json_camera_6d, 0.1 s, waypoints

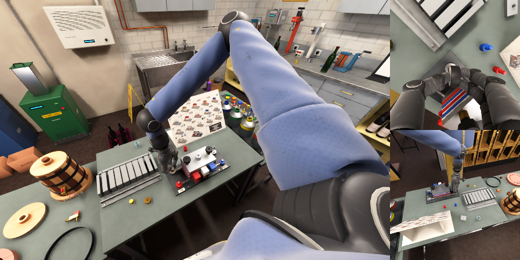R -133 191 791, 6 60 80, 27 -78 57, 14, tips 0 -19 176, 15 18 177, -15 17 177. Base. Camera 775, 0 -74 -67
{"arm": {"position": [-0.133, 0.191, 0.791], "rotation": [-0.961, -0.183, 0.209, 0.271, -0.776, 0.569], "gripper": 0.014, "thumb": [0.000, -0.019, 0.176], "index": [0.015, 0.018, 0.177], "middle": [-0.015, 0.017, 0.177]}, "base": [0.000, 0.000, 0.000]}

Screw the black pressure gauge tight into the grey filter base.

{"arm": {"position": [-0.133, 0.191, 0.791], "rotation": [-0.981, -0.128, 0.148, 0.191, -0.789, 0.584], "gripper": 0.000, "thumb": [0.000, 0.008, 0.162], "index": [0.015, -0.003, 0.168], "middle": [-0.015, -0.002, 0.169]}, "base": [0.000, 0.000, 0.000]}
